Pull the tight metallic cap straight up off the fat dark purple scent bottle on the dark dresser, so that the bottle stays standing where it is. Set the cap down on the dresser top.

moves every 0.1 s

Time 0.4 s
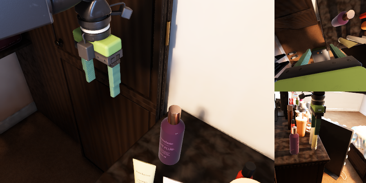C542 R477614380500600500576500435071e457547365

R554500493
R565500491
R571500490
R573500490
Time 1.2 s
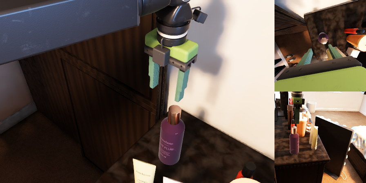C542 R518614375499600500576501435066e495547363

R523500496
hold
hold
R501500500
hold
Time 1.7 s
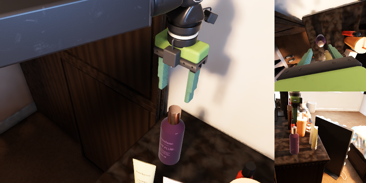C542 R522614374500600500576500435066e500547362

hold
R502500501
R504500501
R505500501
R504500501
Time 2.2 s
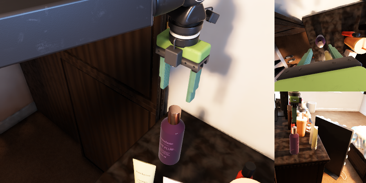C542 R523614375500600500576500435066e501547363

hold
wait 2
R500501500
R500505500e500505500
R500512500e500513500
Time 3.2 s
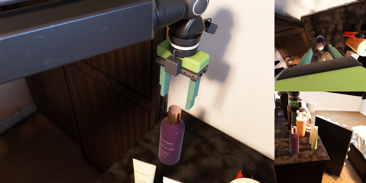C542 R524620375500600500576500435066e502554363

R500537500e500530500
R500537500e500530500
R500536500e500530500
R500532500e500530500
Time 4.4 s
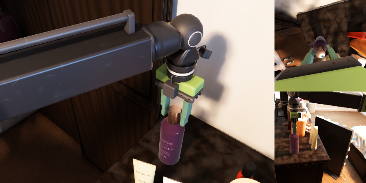C542 R524638375500600500576500435043e502571363

hold
hold
R501500500499500499500
R501500500499500499497
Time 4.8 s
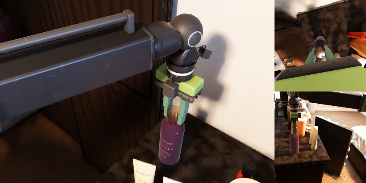C542 R524638375500600500576500435034e501571363

R501500500498500498497
hold
R501500499498500497497
hold
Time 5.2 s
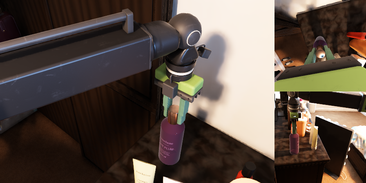C542 R524638375501600499576498436034e501571363

hold
hold
R501500499498500499506
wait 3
R501499499
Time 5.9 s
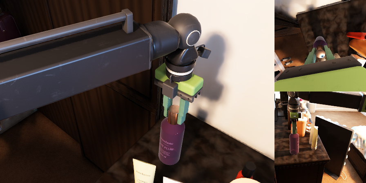C542 R524638375501600499577498436034e501571363

R501498499
R501496500
R500495501500500499500
hold
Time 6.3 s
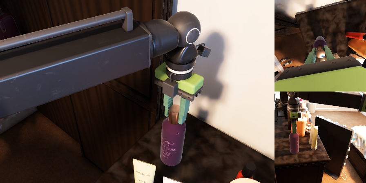C542 R524637375503600497576496436034e500570364

hold
hold
hold
R499500500501500501500
R499500500502500502500
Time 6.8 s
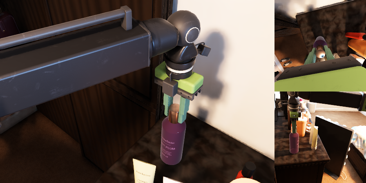C542 R524636375503600498576497436033e500569364

hold
hold
R499500500500500501500
hold
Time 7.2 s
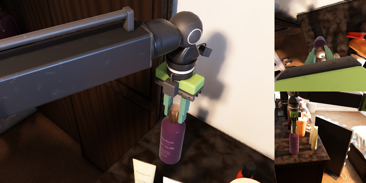C542 R524636375501600500576499436033e501569363

hold
R500500500
hold
R500502500
R500505500
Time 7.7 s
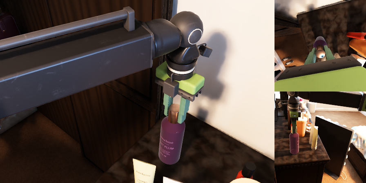C542 R524637375500600499576499436033e501569363

R500505500
hold
hold
R500501500
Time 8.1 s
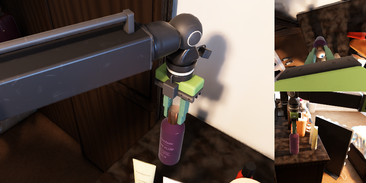C542 R524637375501600500576499436033e501571363

hold
hold
hold
R501500501
hold
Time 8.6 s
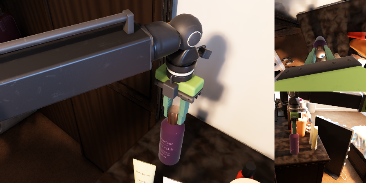C542 R524637375501600500576499435033e501571363

hold
R500500501500500500510
R500500500500500500505
hold
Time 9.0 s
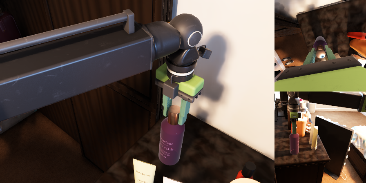C542 R524638375501600500576499435038e501571363

hold
hold
hold
R500500500500500500493
hold
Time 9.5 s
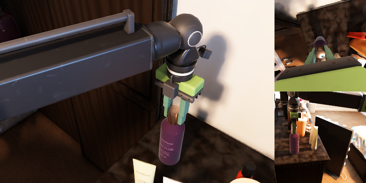C542 R524638375501600500576499435034e501571363

R500500500500500500496
R500500500499500499500
hold
R501500500498500498500
R501500500498500498500
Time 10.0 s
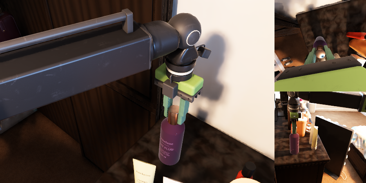C542 R524637375502600498576498436033e501570363

hold
hold
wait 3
R500499500
R500497500
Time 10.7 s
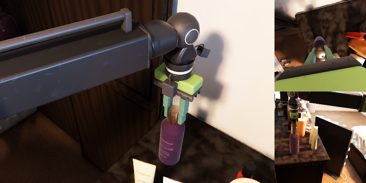C542 R524637375503600497576496436033e500570364

R500496500
R501496500
hold
hold
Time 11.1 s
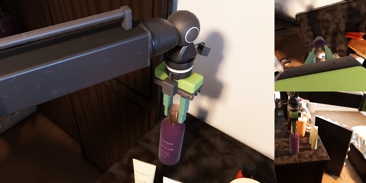C542 R524636375503600497576496436033e500569364

R500500500
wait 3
R500498500
R500492500e499492500
R500483500e499483500
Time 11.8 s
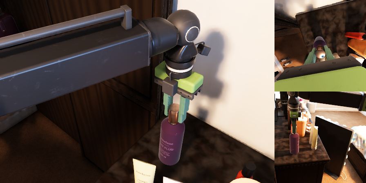C542 R524636375503600497576496436033e500569364

R500476500e499476500
R500474500e499474500
R500479500e499479500
hold
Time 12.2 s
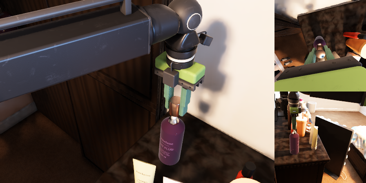C542 R524628375503600497576496436033e500561364

hold
hold
hold
R507500494501500501500
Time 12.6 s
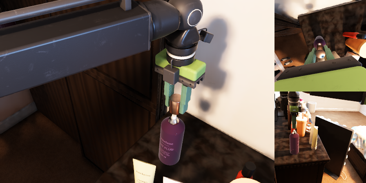C542 R524627375503600497576496436033e500560364

R516500487502500502500
R528500478
R537500472
R542500468
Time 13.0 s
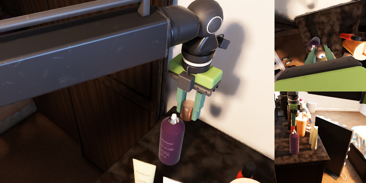C542 R533627368501600499576499435033e508560359

R544500466
R539500469
R532500475
R520500484
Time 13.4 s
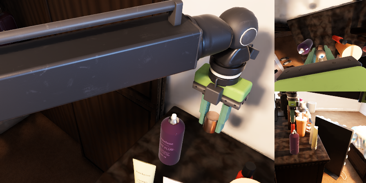C542 R544627359501600499576499435033e520560350

hold
R504500497
hold
hold
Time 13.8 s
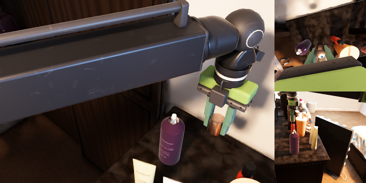C542 R547627357501600499576499436033e522560349

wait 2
R500502500
R500507500e500507500
R500514500e500514500
R500521500e500521500
